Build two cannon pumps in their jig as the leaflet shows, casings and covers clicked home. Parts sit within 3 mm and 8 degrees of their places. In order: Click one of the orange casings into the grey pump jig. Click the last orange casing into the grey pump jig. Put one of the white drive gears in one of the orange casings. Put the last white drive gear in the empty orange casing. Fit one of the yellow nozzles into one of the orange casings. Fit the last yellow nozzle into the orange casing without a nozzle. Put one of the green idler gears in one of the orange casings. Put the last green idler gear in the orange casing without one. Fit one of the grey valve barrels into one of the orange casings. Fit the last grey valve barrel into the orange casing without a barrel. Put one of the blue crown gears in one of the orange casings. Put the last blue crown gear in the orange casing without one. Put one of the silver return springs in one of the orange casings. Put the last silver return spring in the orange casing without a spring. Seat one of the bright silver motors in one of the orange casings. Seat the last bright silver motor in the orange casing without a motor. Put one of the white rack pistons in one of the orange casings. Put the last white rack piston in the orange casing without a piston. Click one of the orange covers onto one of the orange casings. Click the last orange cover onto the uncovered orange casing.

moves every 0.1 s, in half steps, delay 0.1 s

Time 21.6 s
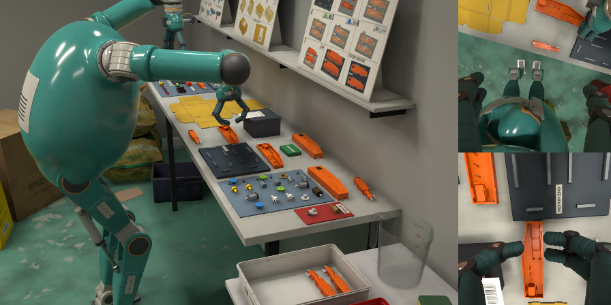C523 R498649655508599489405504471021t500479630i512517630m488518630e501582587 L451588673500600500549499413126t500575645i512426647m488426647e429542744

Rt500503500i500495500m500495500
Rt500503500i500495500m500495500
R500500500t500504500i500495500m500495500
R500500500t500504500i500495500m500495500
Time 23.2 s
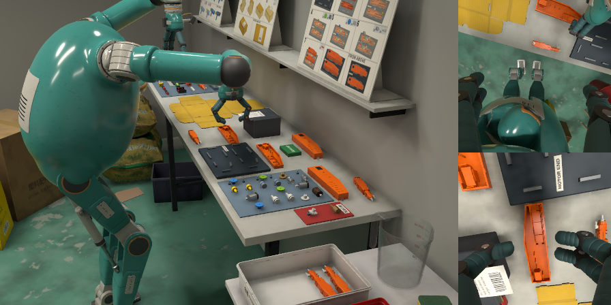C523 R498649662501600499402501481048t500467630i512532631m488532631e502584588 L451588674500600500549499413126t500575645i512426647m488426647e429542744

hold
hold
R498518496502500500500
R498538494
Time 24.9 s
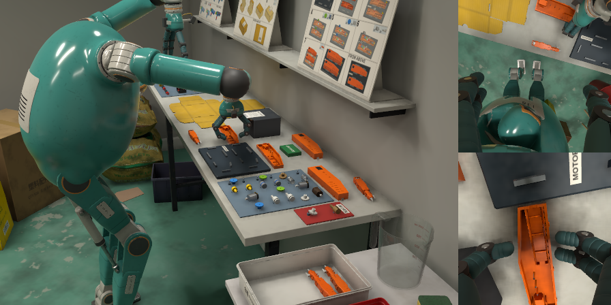C523 R498666663500600500402500482048t500467630i512532631m488532631e501593589 L451588674500600500549499413126t500575645i512426647m488426647e429542744

hold
hold
Rt500504500i500495500m500495500
hold
Ri500495500m500495500
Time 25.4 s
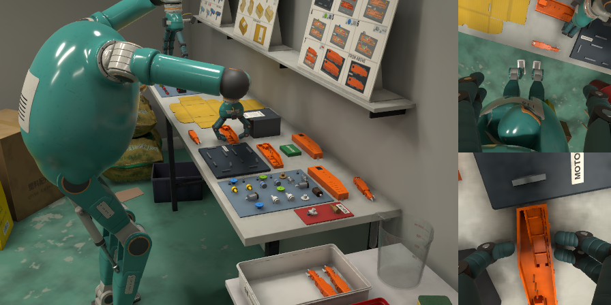C523 R498667663500600500402500482044t500469630i512530631m488530631e501593589 L451588674500600500549499413126t500575645i512426647m488426647e429542744

Rt500506500i500495500m500495500
Ri500495500m500495500
Rt500500499i500495500m500499500
Ri500499500
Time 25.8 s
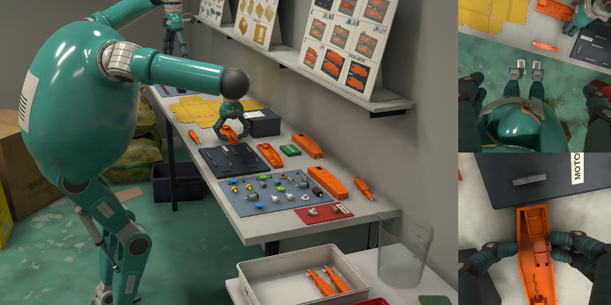C523 R498666663500600500402500482036t500472631i512524631m488526631e501593589 L451588674501600500549499413126t500575645i512426647m488426647e429542744

R502500500500502500500t500503498i500499499m500497498
Ri500499499
R500500500t500505499i500498499m500496499
Ri500497499
Rt500506498m500495499
R500494498i500496499
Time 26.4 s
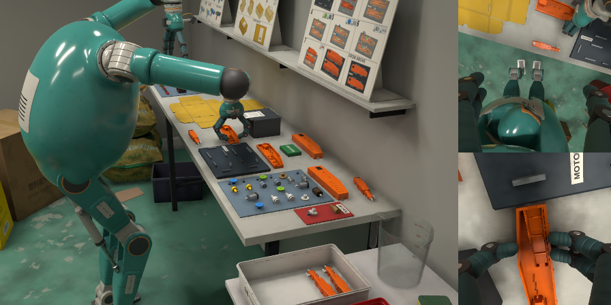C523 R498666663500600500402500483036t500472630i512523630m488526631e501593589 L451588674500600500549499413126t500575645i512426647m488426647e429542744

R500484498t500507497m500494498
R501470488498500498500
R504460470496502496500t500508497i500494498m500493498
R511458441496502496500
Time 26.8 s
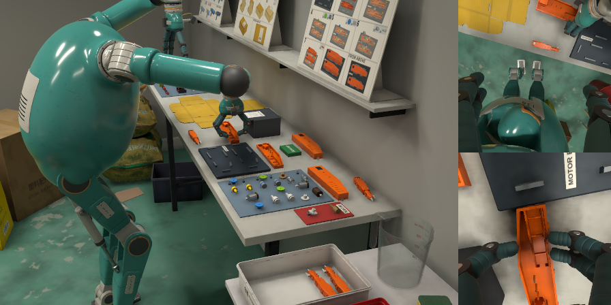C523 R498662661501600499402501482034t500473630i512522630m488526631e501591588 L451588674500600500549499413126t500575645i512426647m488426647e429542744

R521466411498500498500
R530476392i500498500m500491497
R534484388500498500500t500503500i500498500m500495499e456444404
R534492388t500499502i500499502m500499501
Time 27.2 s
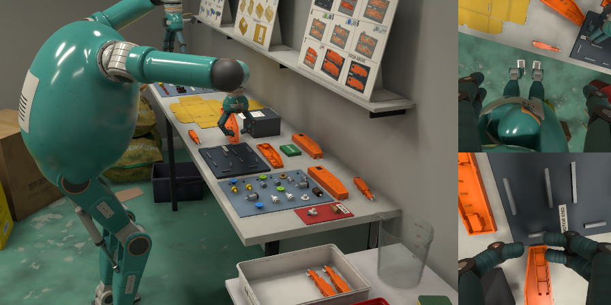C523 R503655642503600498402502483021t500479627i512517629m488519629e496582573 L451588673500600500549499413126t500575645i512426647m488426647e429542744

R534498388500498500500t500502502i500497502m500497502
R523502419t500503501i500497501
R510500465t500505501i500495501m500496501
R504500496t500504500i500495500m500495500
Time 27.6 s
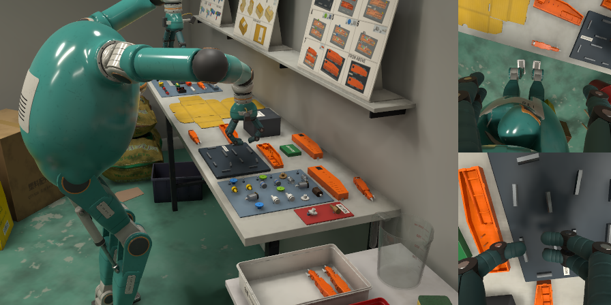C523 R509655622503600498402502482016t500482629i512515630m488516631e486572556 L451588673501600500549499413126t500575645i512426647m488426647e429542744

R502500502t500504500i500495500m500495500
Rt500504500i500495500m500495500
Rt500504500i500495500m500495500
Rt500504500i500495500m500495500
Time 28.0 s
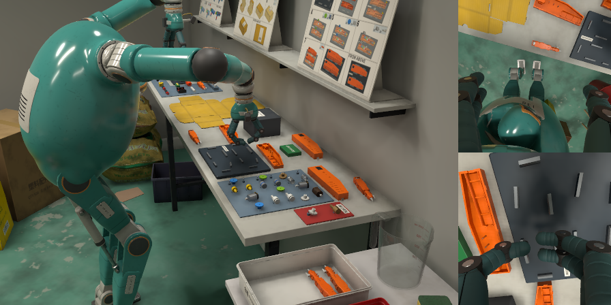C523 R509655622503600498402502482006t500487630i512509631m488510631e485572556 L451588674500600500549499413126t500575645i512426647m488426647e429542744

R500500502t500497500i500506500m500505500
R497498516t500488500i500516500m500515500
R492494535502500500500t500480501i500520500m500523500
R485490557t500483500i500519500m500519500
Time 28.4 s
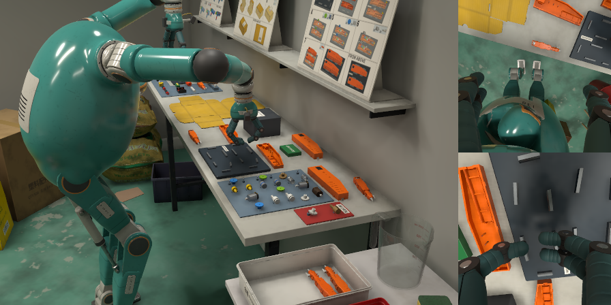C523 R509654624503600498402502482018t500481630i512516631m488517631e486572556 L451588674500600500549499413126t500575645i512426647m488426647e429542744

R480488577502502502500
R476488598
R470486614502502502500
R470486614502502502500t500499500
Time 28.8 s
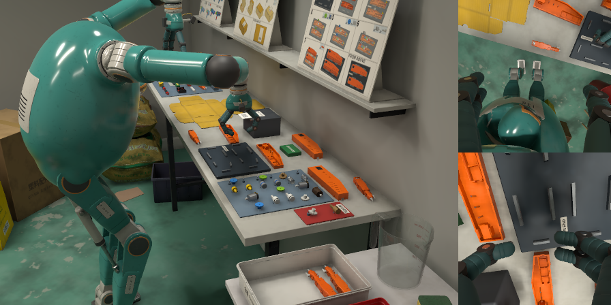C523 R504652643502600500402502483047t500467630i512531631m488532631e493578567 L451588674500600500549500413126t500575645i512426647m488426647e429542744

R474488600500504502500e533520592
R478490577
R483492557500502502500
R490498531
